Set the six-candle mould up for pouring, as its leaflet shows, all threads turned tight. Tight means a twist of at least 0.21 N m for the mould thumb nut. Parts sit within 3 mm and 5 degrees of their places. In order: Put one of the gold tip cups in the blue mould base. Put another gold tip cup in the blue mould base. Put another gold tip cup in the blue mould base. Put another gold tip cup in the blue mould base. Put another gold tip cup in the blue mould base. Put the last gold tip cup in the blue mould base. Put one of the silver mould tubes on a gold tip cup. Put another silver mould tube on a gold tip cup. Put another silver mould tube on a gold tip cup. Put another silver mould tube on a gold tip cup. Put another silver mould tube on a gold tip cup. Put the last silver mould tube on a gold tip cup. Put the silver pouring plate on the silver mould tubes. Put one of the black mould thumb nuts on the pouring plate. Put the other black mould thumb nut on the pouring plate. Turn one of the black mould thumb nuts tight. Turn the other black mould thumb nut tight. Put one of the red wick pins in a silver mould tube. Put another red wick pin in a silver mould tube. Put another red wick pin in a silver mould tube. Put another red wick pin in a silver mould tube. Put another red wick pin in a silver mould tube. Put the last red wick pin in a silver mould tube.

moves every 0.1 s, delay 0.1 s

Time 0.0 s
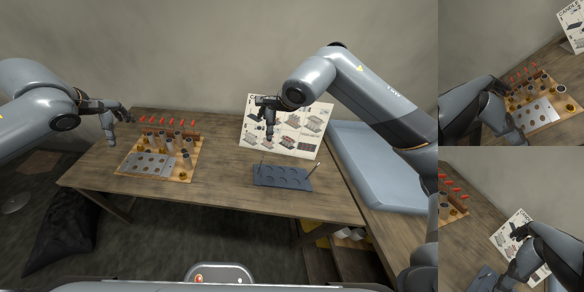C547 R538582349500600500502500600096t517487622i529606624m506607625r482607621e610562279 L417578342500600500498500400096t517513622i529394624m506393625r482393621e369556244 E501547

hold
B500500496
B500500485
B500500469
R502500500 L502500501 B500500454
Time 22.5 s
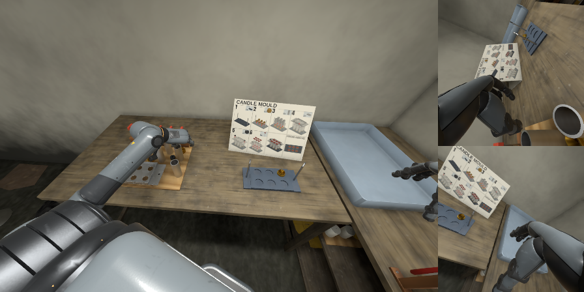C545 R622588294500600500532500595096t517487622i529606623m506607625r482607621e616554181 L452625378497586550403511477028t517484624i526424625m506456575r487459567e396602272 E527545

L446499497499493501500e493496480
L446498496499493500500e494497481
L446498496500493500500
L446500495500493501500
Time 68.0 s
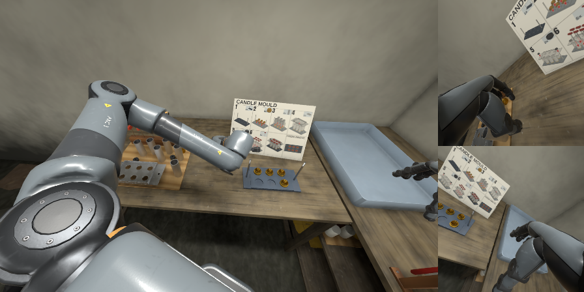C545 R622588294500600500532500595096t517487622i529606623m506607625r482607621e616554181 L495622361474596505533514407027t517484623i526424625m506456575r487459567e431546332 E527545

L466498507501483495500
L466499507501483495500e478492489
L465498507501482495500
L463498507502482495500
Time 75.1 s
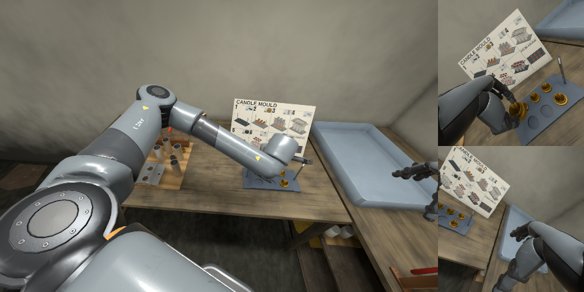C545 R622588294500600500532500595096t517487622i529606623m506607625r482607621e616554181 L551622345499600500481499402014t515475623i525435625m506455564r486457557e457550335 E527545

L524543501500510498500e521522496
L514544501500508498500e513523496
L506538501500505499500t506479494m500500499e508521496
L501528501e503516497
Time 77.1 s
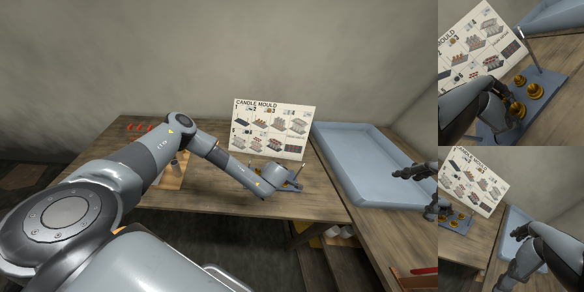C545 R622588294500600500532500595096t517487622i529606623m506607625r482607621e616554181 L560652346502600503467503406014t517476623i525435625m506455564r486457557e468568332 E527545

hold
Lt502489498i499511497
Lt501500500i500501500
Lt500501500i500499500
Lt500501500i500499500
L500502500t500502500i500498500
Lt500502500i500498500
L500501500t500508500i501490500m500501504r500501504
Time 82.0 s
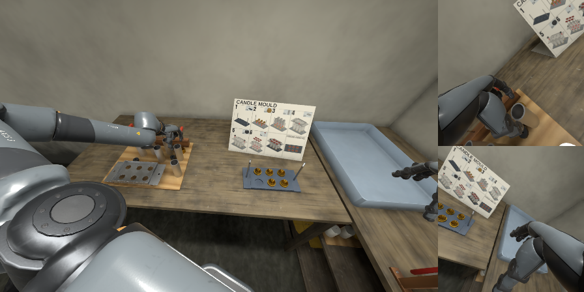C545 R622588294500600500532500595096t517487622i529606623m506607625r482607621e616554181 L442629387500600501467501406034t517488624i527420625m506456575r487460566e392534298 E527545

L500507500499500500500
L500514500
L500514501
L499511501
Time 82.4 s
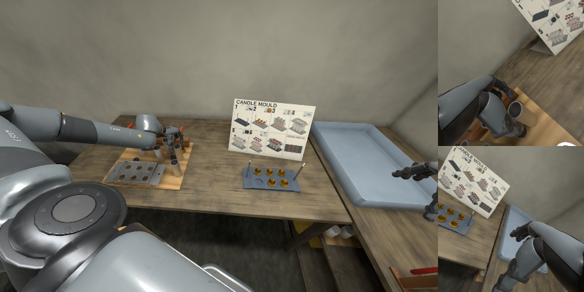C545 R622588294500600500532500595096t517487622i529606623m506607625r482607621e616554181 L442632387500600500467500406034t517488624i527420625m506456575r487460566e393535300 E527545

L500506500
hold
hold
hold
Lt500498500i500503500
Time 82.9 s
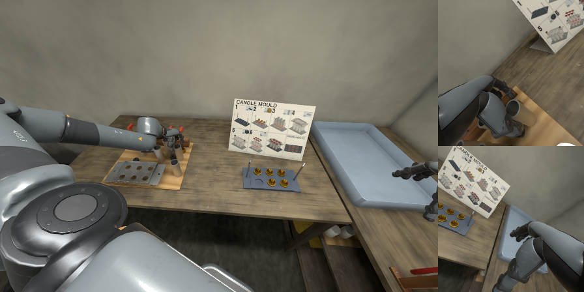C545 R622588294500600500532500595096t517487622i529606623m506607625r482607621e616554181 L442635387500600500467500406034t517488624i527420625m506456575r487460566e393536301 E527545

Lt500496500i500505500
Lt500496500
Lt500496500i500505500
Lt500496500i500504500
Lt500496500i500504500
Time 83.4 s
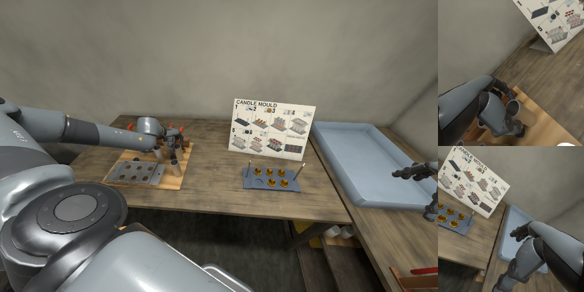C545 R622588294500600500532500595096t517487622i529606623m506607625r482607621e616554181 L442635387500600500467500406027t517484624i526425625m506456575r487460566e393536301 E527545

Lt500496500i500504500
Lt500496500i500504500
Lt499500500i500499500
Lt500495499i500505499m500500499
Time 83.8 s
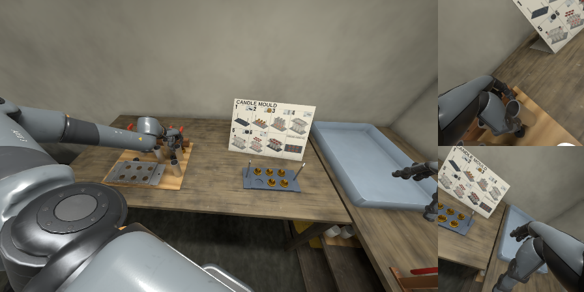C545 R622588294500600500532500595096t517487622i529606623m506607625r482607621e616554181 L442635387500600500467500406022t517480624i526428625m506456575r487460566e393536301 E527545

Lt501489498i499511498m500500497r500500497
Lt502484497i499516496
L499499500m500500497r500500497
L500494500t502482496i499516495m500500497r500500497
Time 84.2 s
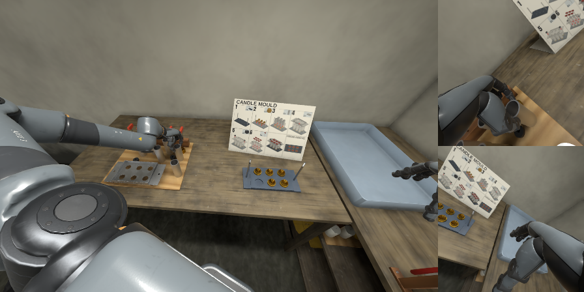C545 R622588294500600500532500595096t517487622i529606623m506607625r482607621e616554181 L442635387500600500467500406019t516479623i526430625m506456572r487460564e393536301 E527545

L499487498i499517495m500500497r500500497
L496481492t503482496m500500497
L491479484t504482496m500500497r500500497
L485492474m500500497
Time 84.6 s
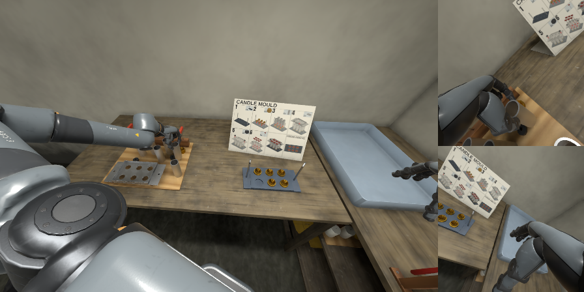C545 R622588294500600500532500595096t517487622i529606623m506607625r482607621e616554181 L440629384500600500467500406019t515478623i526430624m506456569r487460561e392534298 E527545

L482507469m500500497r500499497e491495476
L485514476m500500497
L493513487
L496510494m500499498r500499499
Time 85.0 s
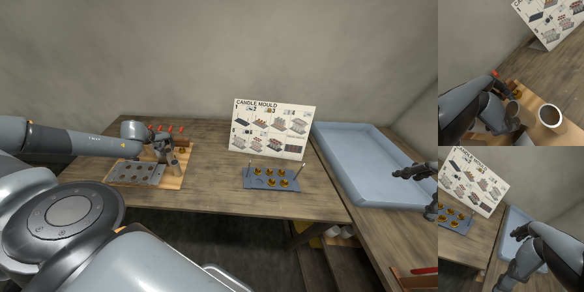C544 R622588294500600500532500595096t517487622i529606623m506607625r482607621e616554181 L434631374500600500467500406019t516479623i526430624m506456565r487459557e388531288 E527545

hold
hold
hold
hold
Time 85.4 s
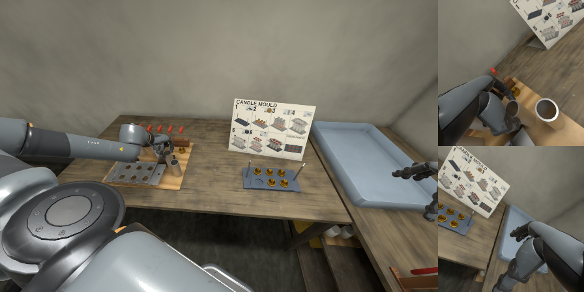C545 R622588294500600500532500595096t517487622i529606623m506607625r482607621e616554181 L433632373500600500467500406019t516479623i526430624m506455564r487458557e388531288 E527545

hold
hold
L501501499
L502502499
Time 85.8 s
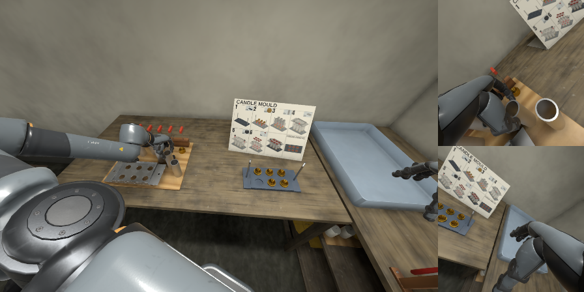C545 R622588294500600500532500595096t517487622i529606623m506607625r482607621e616554181 L433633373500600500467500406019t516479623i526430624m506455563r487458557e388531288 E527545

L501503500499500499500t505482496i498517495r500499500
L501504500
L501505500500500500500
L500505500
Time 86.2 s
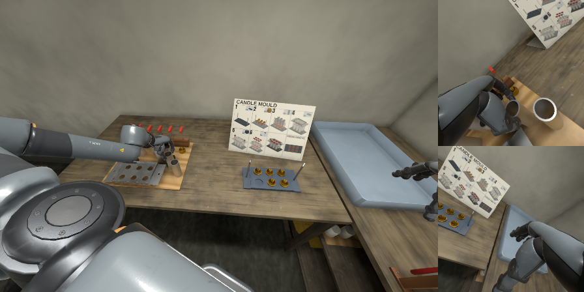C545 R622588294500600500532500595096t517487622i529606623m506607625r482607621e616554181 L434634373501600499467499406020t517479623i526430624m506455563r486457557e388531289 E527545

L499505500
L499499500
hold
L499500501
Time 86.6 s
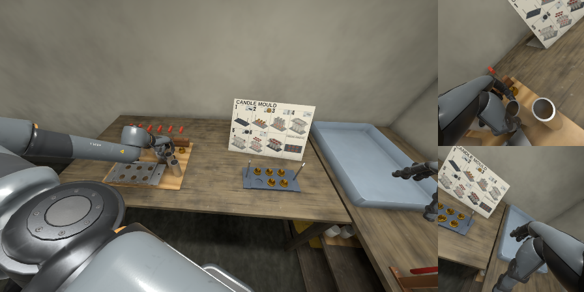C544 R622588294500600500532500595096t517487622i529606623m506607625r482607621e616554181 L434634373501600499467500406020t517479623i526430624m506455563r486457557e388532290 E527545

hold
hold
hold
L499500500t502489498i499511498
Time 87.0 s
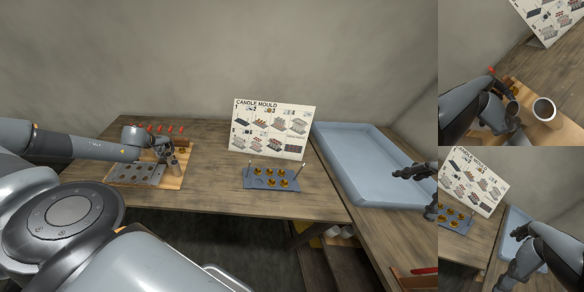C544 R622588294500600500532500595096t517487622i529606623m506607625r482607621e616554181 L434635373501600499467500406020t517479623i526430624m506455563r486457557e388532290 E527545

Lt500498500i500502500
Lt500501500i500499500
Lt500502500i500499500
Lt500502500i500498500
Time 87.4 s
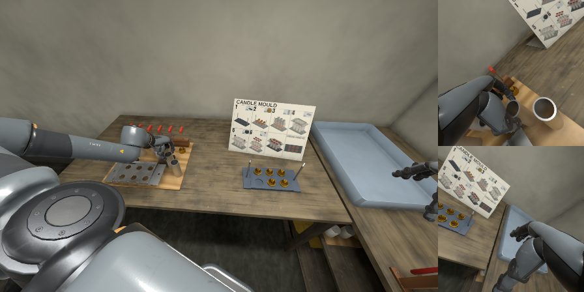C544 R622588294500600500532500595096t517487622i529606623m506607625r482607621e616554181 L433635373501600499467500406023t517481624i526428625m506455563r486457557e388532290 E527545

Lt500502500i500498500
Lt500507500i501492500m500501503r500501503
Lm500500506r500501505
Lm500500506r500501505
Lm500500506r500501505
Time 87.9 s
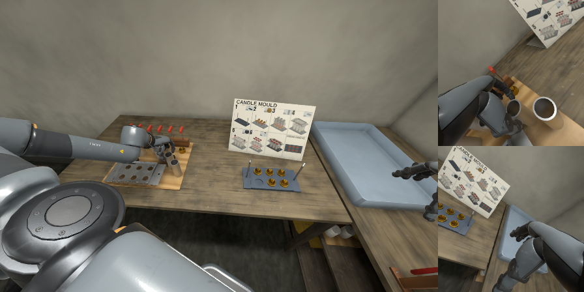C545 R622588294500600500532500595096t517487622i529606623m506607625r482607621e616554181 L433635373501600499467500406031t517486624i526422625m506456566r487458559e388532290 E527545

Li500499500m500500505r500501505
Lm500501505r500501504
hold
hold
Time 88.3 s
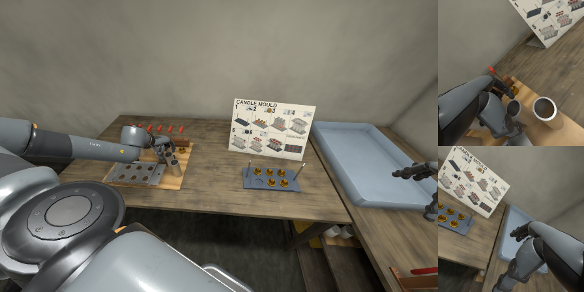C545 R622588294500600500532500595096t517487622i529606623m506607625r482607621e616554181 L433635373501600499467500406034t517488624i527420625m506456573r487459565e388532290 E527545

L500496500
L500488500
L502480502501501500500
L505477508502504501500
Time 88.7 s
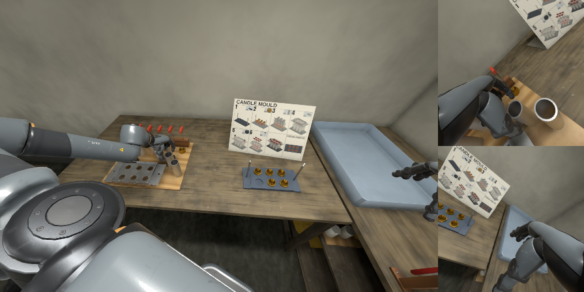C545 R622588294500600500532500595096t517487622i529606623m506607625r482607621e616554181 L433632373501600499467500406034t517488623i527420625m506457575r487459566e388531288 E527545

L507480512503508502500
L508489513504513503500
L508496514505515504500
L507500512505516504500
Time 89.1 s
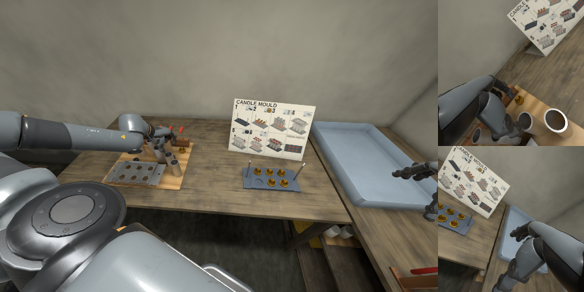C544 R622588294500600500532500595096t517487622i529606623m506607625r482607621e616554181 L436624377498600504456503410034t517488623i527420625m506457575r487459566e388529288 E527545

L506501510506516503500
L506502509506516503500
L505502509506516504500
L504502509506516504500
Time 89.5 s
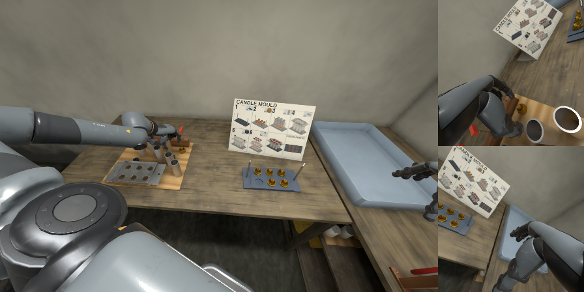C545 R622588294500600500532500595096t517487622i529606623m506607625r482607621e616554181 L439625382495599513435506424034t517488623i527420625m506457575r487459566e390531292 E527545

L503504509506516504500
L504504509506516504500
L504505509505516504500
L504506509505516504500
